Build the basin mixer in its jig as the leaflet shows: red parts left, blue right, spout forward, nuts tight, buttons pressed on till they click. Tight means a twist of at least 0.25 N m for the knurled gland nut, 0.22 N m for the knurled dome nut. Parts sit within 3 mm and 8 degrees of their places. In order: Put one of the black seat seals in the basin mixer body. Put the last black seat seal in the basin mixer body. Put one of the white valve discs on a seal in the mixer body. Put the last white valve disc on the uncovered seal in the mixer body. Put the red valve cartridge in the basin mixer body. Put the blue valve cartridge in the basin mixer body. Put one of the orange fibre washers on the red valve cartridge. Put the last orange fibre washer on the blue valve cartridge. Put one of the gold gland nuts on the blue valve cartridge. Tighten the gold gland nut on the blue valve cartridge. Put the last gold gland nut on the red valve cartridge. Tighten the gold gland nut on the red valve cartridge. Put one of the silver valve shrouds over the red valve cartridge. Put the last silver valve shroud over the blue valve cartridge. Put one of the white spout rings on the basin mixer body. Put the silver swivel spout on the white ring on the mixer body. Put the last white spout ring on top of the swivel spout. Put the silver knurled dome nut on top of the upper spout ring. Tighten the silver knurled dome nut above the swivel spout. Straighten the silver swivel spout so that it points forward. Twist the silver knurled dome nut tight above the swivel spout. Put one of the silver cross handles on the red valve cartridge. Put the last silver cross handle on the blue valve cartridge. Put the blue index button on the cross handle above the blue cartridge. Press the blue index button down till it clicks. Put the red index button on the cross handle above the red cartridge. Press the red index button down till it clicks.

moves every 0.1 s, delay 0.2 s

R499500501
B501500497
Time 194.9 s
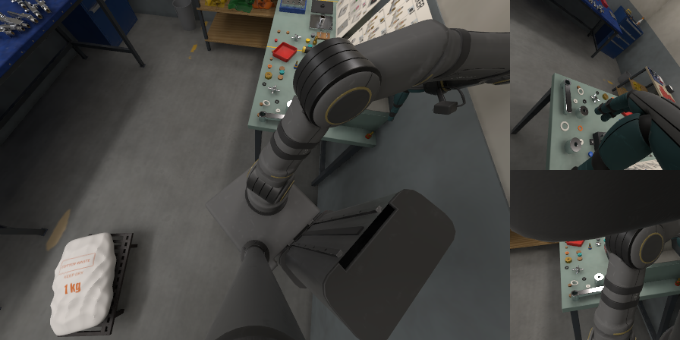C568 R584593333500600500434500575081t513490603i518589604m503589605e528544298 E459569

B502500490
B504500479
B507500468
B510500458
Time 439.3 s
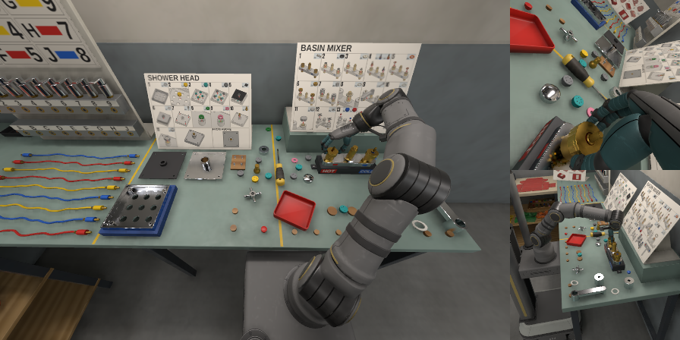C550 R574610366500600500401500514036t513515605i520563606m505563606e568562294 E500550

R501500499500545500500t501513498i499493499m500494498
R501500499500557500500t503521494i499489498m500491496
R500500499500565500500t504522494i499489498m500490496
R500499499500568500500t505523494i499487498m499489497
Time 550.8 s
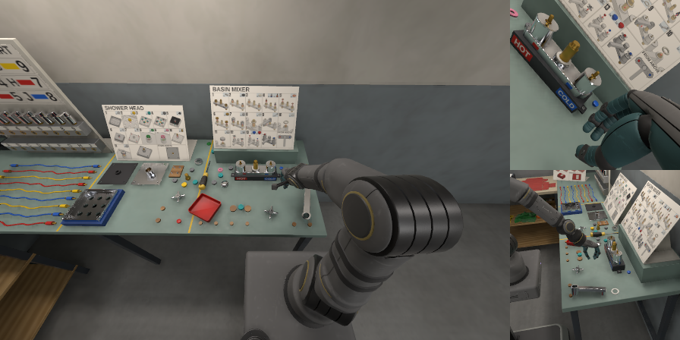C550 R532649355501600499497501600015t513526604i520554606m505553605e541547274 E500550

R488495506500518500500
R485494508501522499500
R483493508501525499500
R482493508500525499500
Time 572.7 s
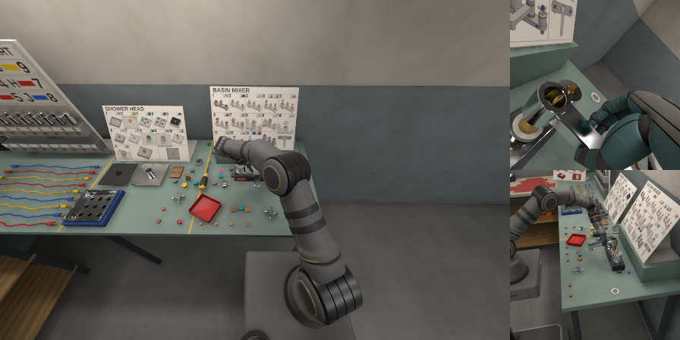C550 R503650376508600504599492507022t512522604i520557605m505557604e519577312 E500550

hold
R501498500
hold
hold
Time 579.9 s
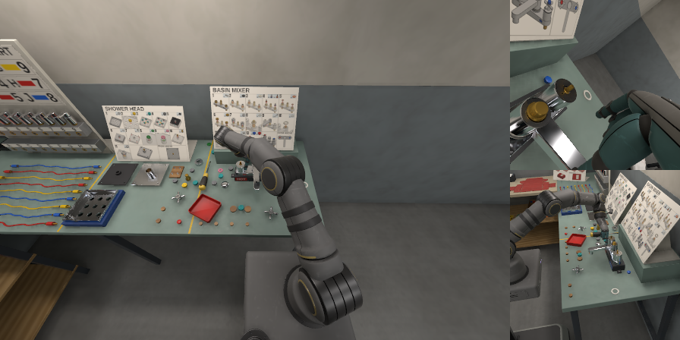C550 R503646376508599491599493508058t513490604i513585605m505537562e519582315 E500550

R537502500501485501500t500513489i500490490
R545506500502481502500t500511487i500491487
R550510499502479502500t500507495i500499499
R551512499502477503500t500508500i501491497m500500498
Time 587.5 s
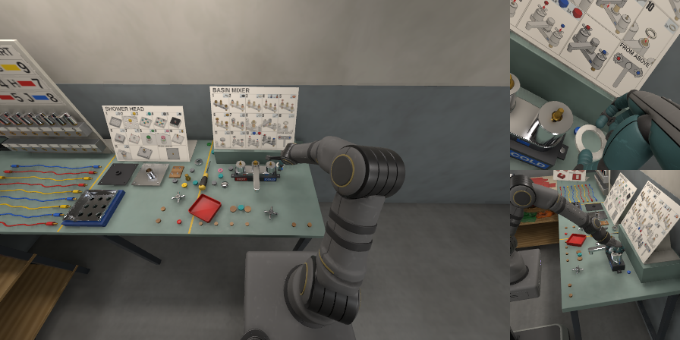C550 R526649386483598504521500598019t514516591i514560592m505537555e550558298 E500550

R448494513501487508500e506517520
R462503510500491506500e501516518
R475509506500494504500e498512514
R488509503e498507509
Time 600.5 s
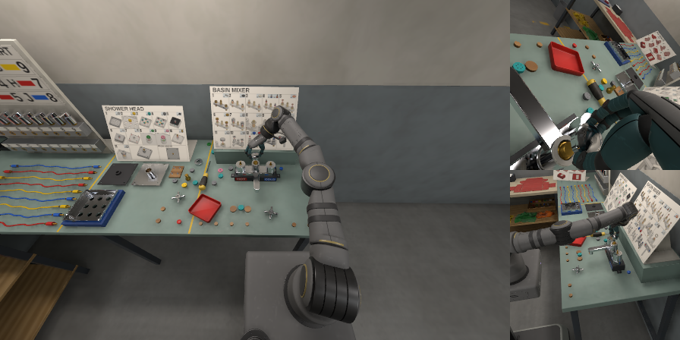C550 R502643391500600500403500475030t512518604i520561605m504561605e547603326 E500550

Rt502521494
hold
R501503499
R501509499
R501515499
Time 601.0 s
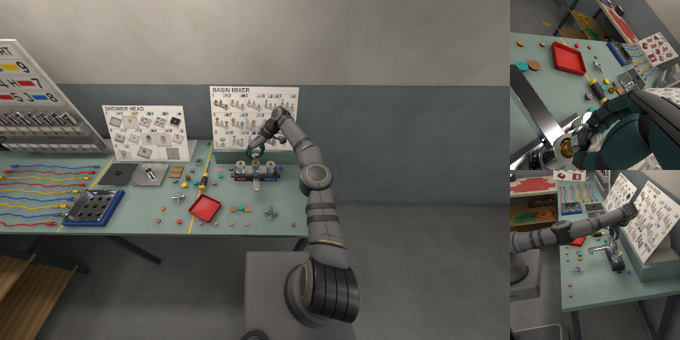C550 R502643391500600500403500474030t512518604i520561605m504561605e547603326 E500550

R501517499
R501515499
R501511499
R500507500
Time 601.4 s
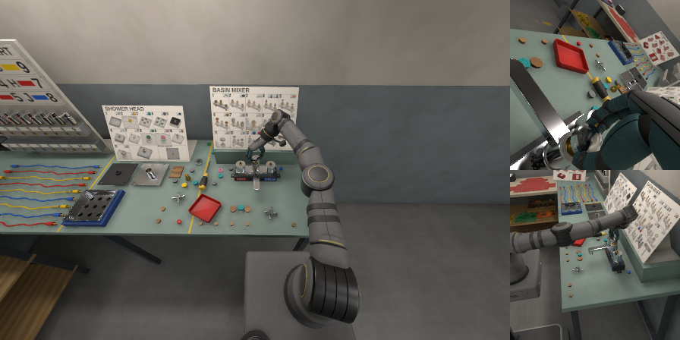C550 R503648391500600500403500474030t512518604i520561605m504561605e549605326 E500550

hold
hold
hold
R501500501500516500500
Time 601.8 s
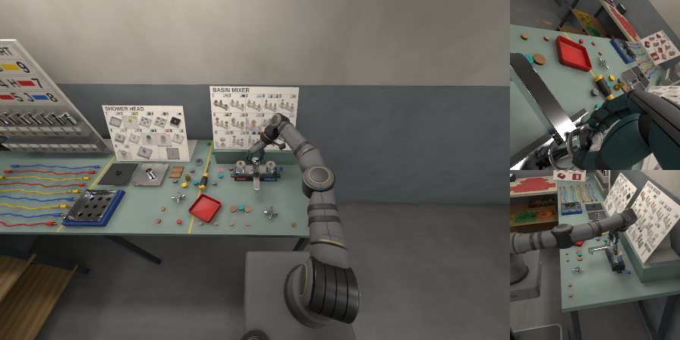C550 R502651391500600500403500474029t513519604i520560605m504561605e549605326 E500550

R501499500500534500500e553490488
R501499500500552500500
R500499499501563500500
R500499499501568500500
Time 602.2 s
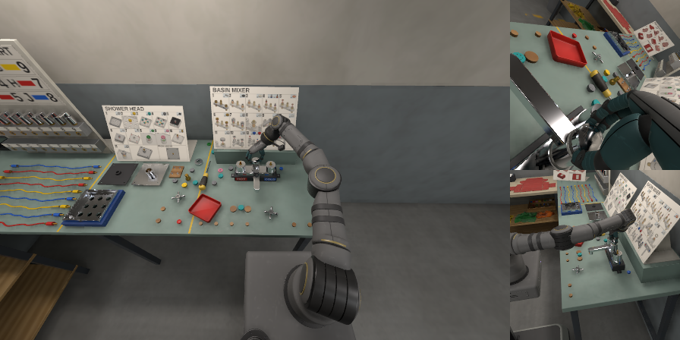C550 R502651391501600500400501495029t514519604i520560605m504561605e562603323 E500550

R500500498501569501500
R500502498500568501500
R500502498500566501500e440424476
R501501498500567501500
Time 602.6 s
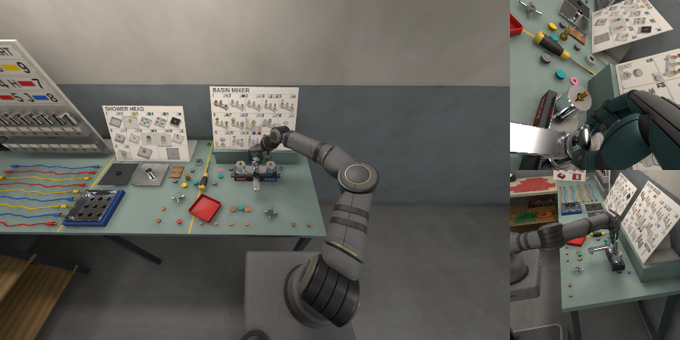C550 R502651391501600500431501572029t512519604i520559605m504561605e566582314 E500550

R501500499501568501500m501487496e427462484
R502499500501570500500
R502499501501571499500
R501499501501572499500
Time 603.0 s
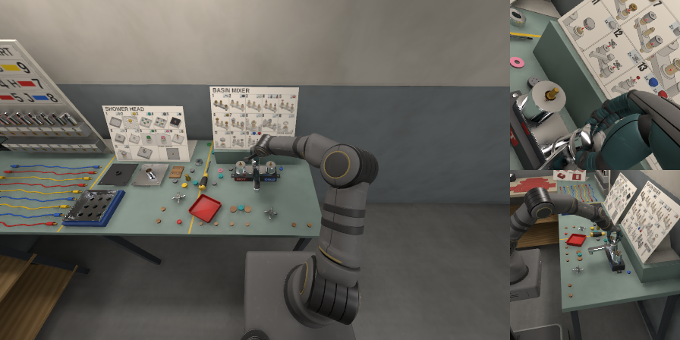C550 R502651391500600499490501600029t511520604i520560605m505563605e544566308 E500550

R501499500501572499500
R500499499500568499500
R500500499500561499500
R500500498500545499500
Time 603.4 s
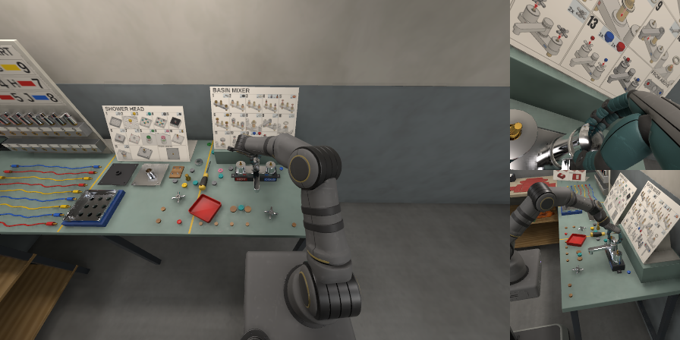C550 R502651391499600500566501575029t513519604i520560605m506562605e528574313 E500550

R500500497500526499500
hold
hold
hold
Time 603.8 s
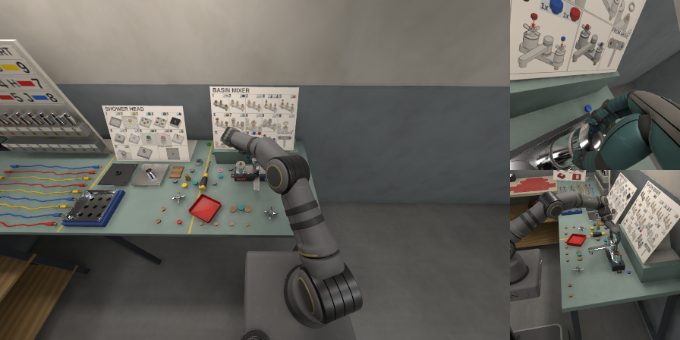C550 R502651391500600501594500535029t513519604i520560605m506562605e521584316 E500550

hold
R501500499499498500500t501514497i499492498m500491498
R502500499499495500500t500504499i500498499m500497499
R502500499499484500500t500499500i500501500m500501500e513485496
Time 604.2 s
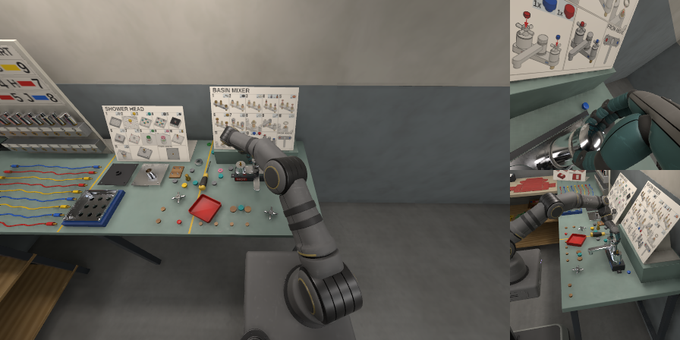C550 R502651391500600501594499533029t513519604i520560605m506562605e521584317 E500550

R502500499500470501500t499499500i499501500
R501499499500453501500t499499500i499502500m500502500
R501499499500439501500t499498500i500502500m500503500
R501499499499431500500t499496500i500505500m500505500
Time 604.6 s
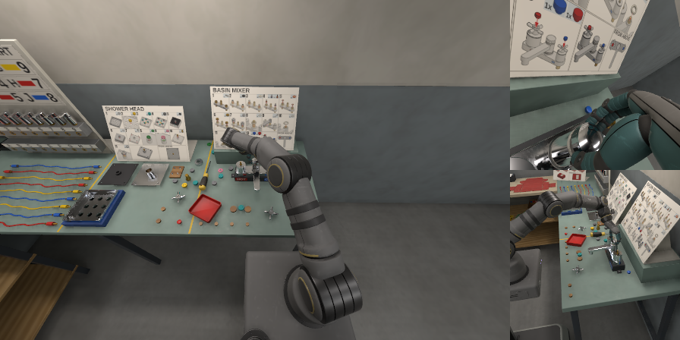C550 R502651391500600500586500551034t514516604i520562605m506563605e526577314 E500550

R501499498499428500500t499496500i500504500m500503500e544471481
R500499498500427500500m500501500
R500500498500427501500
R499500498500429501500e572520508
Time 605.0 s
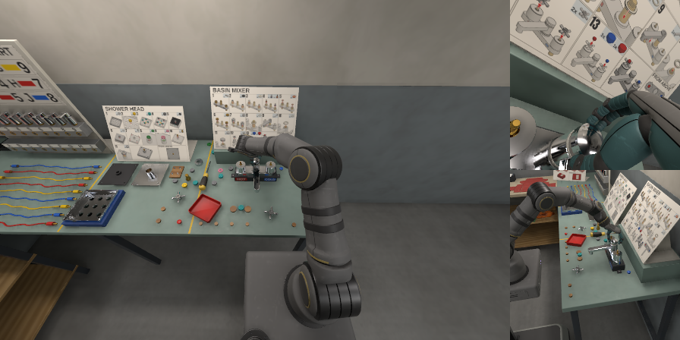C550 R502651391500600499527501596042t513512604i520566605m506567605e539567309 E500550

R500498500501431501500
R501495502502432502500
R502493503502432503500
R503494503501430503500t500501500
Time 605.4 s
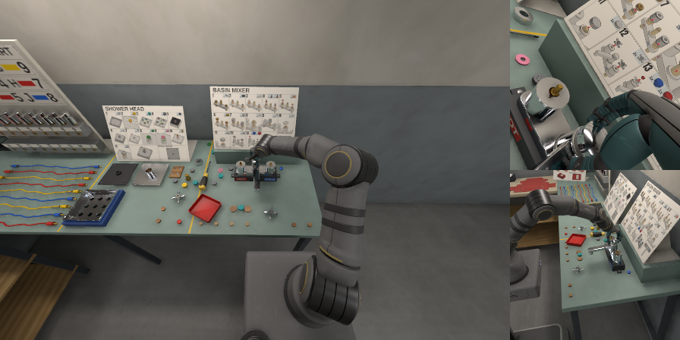C550 R502652390502600497450503587043t513511604i520567605m506567605e562577313 E500550

R502496502501429503500e494571526
R502498500501434503500e469555527
R500500499500443502500
R500500499500461502500
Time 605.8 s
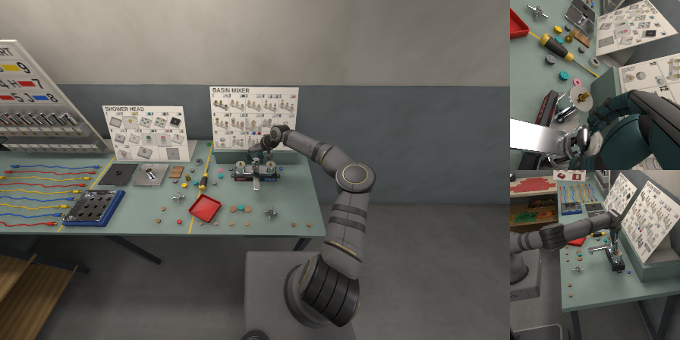C550 R502651391501600500402501517042t513512604i520567605m506567605e565600321 E500550

R499500499500478501500
hold
hold
R501499500
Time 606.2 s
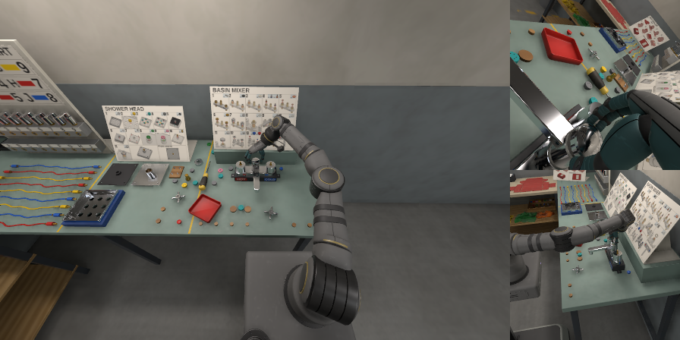C550 R502651391500600500401500483042t513512604i520567605m506567605e554606325 E500550

hold
Rt500504500i500496500m500497500
R500499500500501500500t500505500i500495500m500495500
R500499500500502500500i500495500
R500499500500503500500t500501500i500495500m500496500
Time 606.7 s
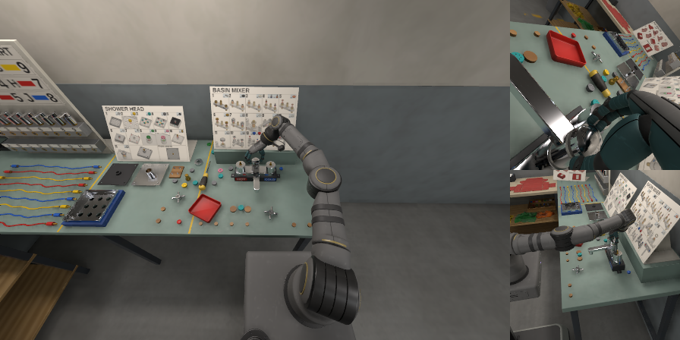C550 R502651391500600500402500483037t513515604i520564605m506564605e553605325 E500550

R500499500500507500500t500499500i500495500m500496500
R501499500500518500500i499500500m500495500
R501499500500533500500t500507499i499498499m500499499
R502499500500549500500t501517497i499494499m500496499
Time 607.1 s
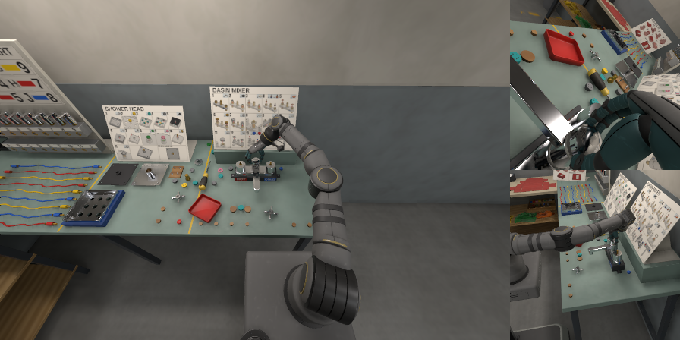C550 R502651391500600500400500491034t513514604i520560606m506560605e557605324 E500550

R501500499500561500500t502524494i499489498m499492497e539457474
R500500498501566501500t503523494i499489497m499491497
R499501497501567501500t503523494i499487497m499490497
R499502497500566501500
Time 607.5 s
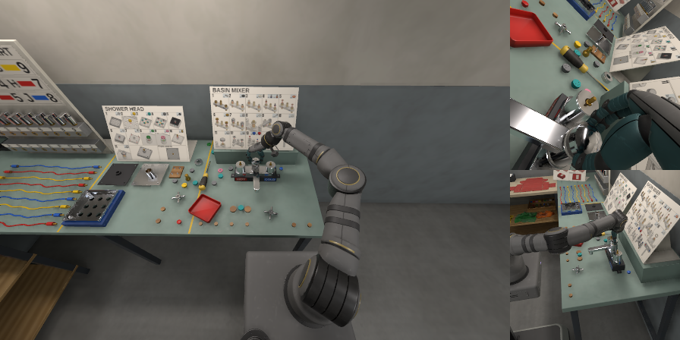C550 R502651392502600499409502542030t512517604i520560605m505560605e569592317 E500550

R500501497500566501500t505524493e425427475
R501500498500567501500t507523494
R501498499501569500500
R500498500502571500500t509521494i498486496m500488496
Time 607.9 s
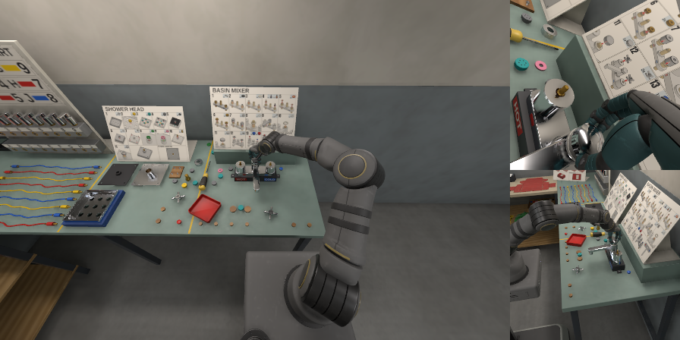C550 R502651391501600498463502593029t508519604i521560605m504561605e550568309 E500550

R500499501502572499500
R499499500501572499500
R499499500501570498500e459538522
R498499500500563498500t503523494m500491498
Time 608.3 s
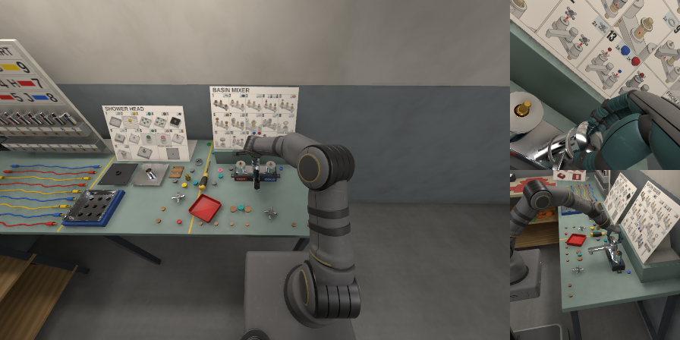C550 R503651391499600499541501591029t513518604i521560605m505559604e532568309 E500550

R498499499500553498500
R499499499500535499500
hold
hold
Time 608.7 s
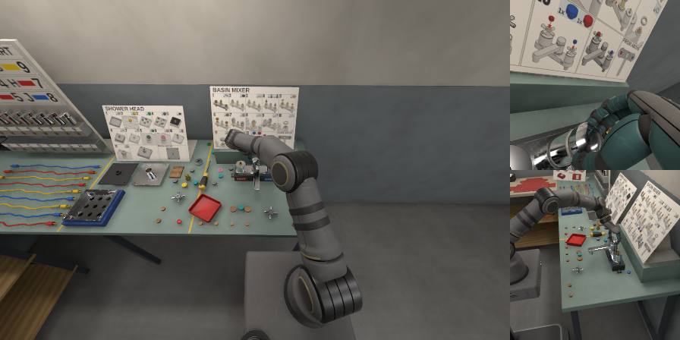C550 R502651391500600500590500543029t512517604i521560605m504559605e522581316 E500550

hold
hold
hold
hold
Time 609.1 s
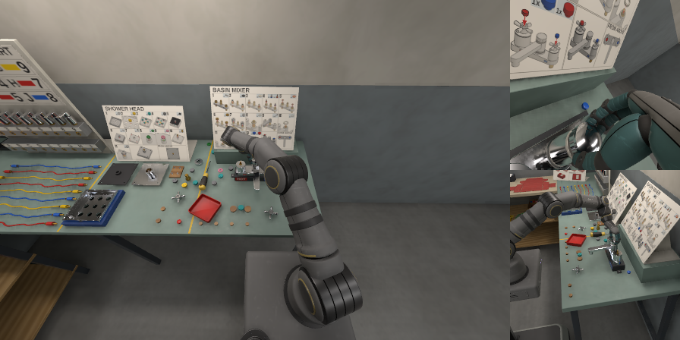C550 R502651391500600500594500535029t512518604i521560605m504559605e521583316 E500550

Rt503513497i498492498m500495498
R500499500500497500500t500501500i500499500m500499500
R500499500500485500500t500499500i500501500m500501500
R500499500500471500500t500498500i500501500m500501500
R500499500500453500500t500498500i500501500m500502500
R500499500500441500500t500497500i500502500m500502500e534459480
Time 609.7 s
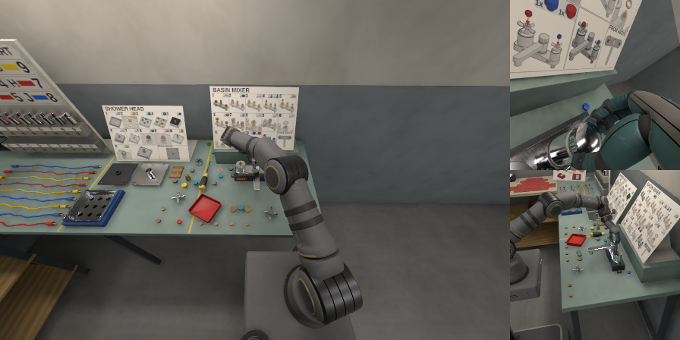C550 R502651391500600500591500542033t512516605i521562605m504561606e523579315 E500550

R501500499500433500500t500495500i500505500m500505500
R501500499500430500500t500497500i500504500m501504500
R501500499499430501500
R501500499499431501500i499500500
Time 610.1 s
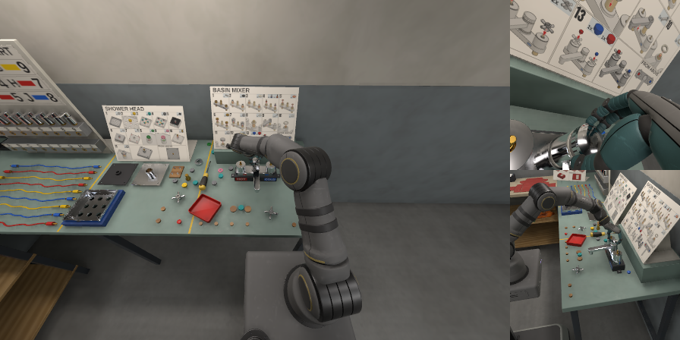C550 R502651391500600500545500589041t512512605i521566605m504565606e534567309 E500550

R501500500500432501500e570518510
R501499501501434501500
R502496503501433502500
R503494504501432502500
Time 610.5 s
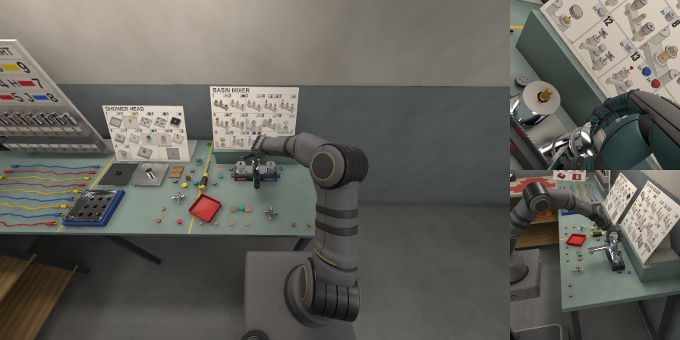C550 R501652390502600498468502595043t512512604i520567605m505567606e554570310 E500550

R504494504500430503500
R504497502499429503500
R503500500499435503500
R502502499498444502500
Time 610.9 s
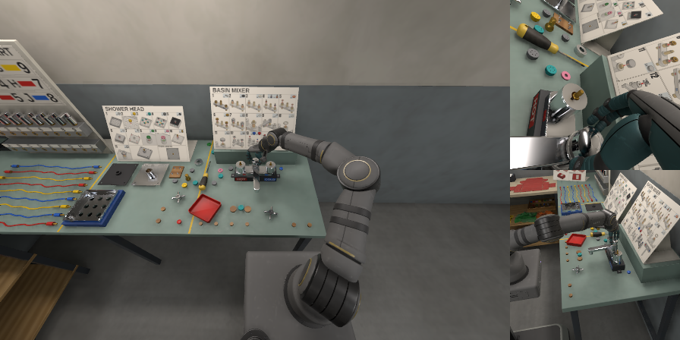C550 R501651391503600501411502545043t512512604i520566605m505567606e567594319 E500550

R501502498499461501500
hold
R501500498499491500500
hold
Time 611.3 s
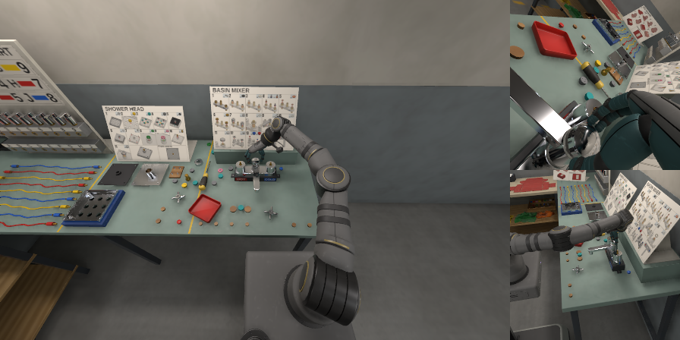C550 R502651391500600501401500486043t512512604i520566605m505567606e555604325 E500550

R501500499
hold
hold
R501500500500502500500t500501500i500499500m500498500
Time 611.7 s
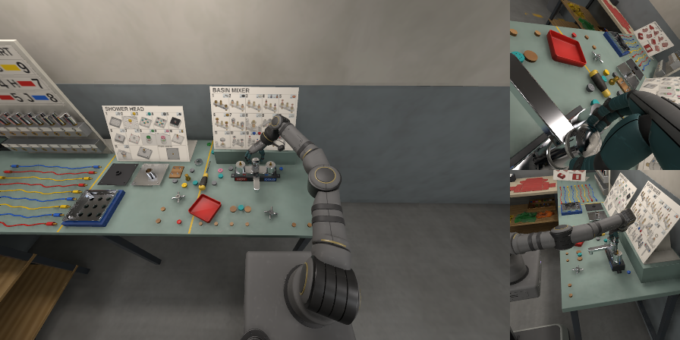C550 R502651391500600500402500482043t512512604i520566605m505567606e553604325 E500550

Rt500505500i500495500m500494500
R501499500500503500500
R500499500500505500500t500505500i500495500m500494500
R500499500500516500500t500504500i500495500m500494500e523496494
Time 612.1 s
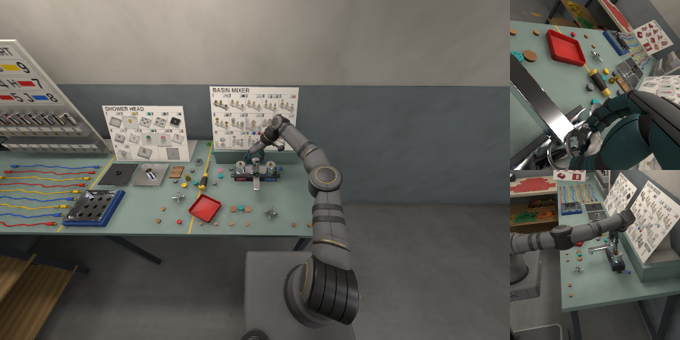C550 R502651391500600500401500484035t512515605i520563605m505562606e554604325 E500550

R500499500500529500500t500499500i500494500m500499500
R501499500500546500500t501505499i500498499m500497498
R501499500500559500500t502515497i499495498m500493497
R501500499500567501500t503523494i499491497m500489496
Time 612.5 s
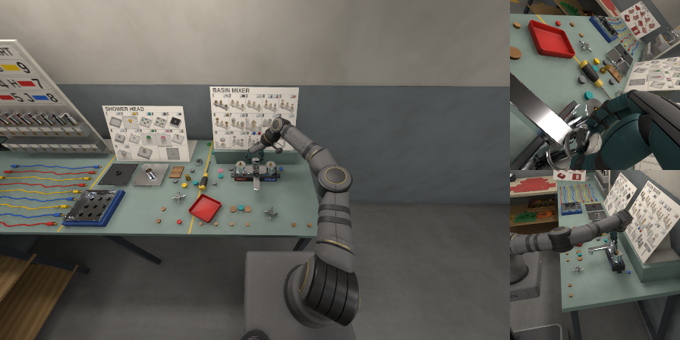C550 R502651391501600500401501511033t512514605i520560606m505560606e563601322 E500550

R501501498501570501500t502524493i498489497m499489496
R500501497501569501500t502524493m499488496e455420473
R501501498501567501500
R501500499500567501500t504522494
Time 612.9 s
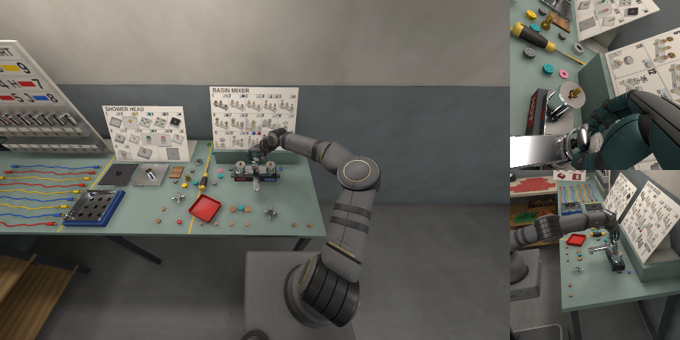C550 R501652391502600499437502578030t511518604i520559605m505560605e563578313 E500550

R502499500501569501500i499489498m500486496
R502498500501571500500
R501498500502572499500
R501499500501572499500e456525515
